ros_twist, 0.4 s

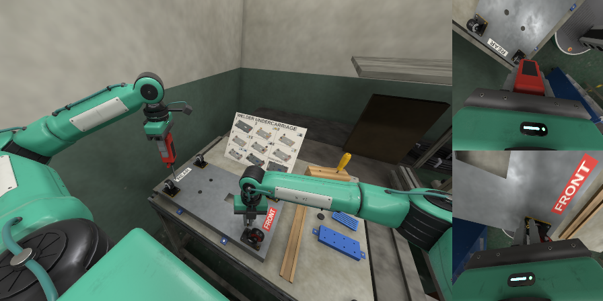R 416 120 86, -10 -6 -99, 49 -87 0, 8. L 385 439 327, 0 1 -100, -87 -50 -1, 42. Base. Camera 121 40 643, 69 41 -60, 51 -86 0

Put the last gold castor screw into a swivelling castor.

right_twist: {linear: {x: -0.004, y: -0.002, z: -0.009}, angular: {x: 0.00, y: 0.00, z: 0.00}}
right_gripper: {position: 0.000}
left_twist: {linear: {x: 0.000, y: 0.000, z: 0.000}, angular: {x: 0.00, y: 0.00, z: 0.00}}
left_gripper: {position: 0.032}
cmd_vel: {linear: {x: 0.000, y: 0.000}, angular: {z: 0.000}}
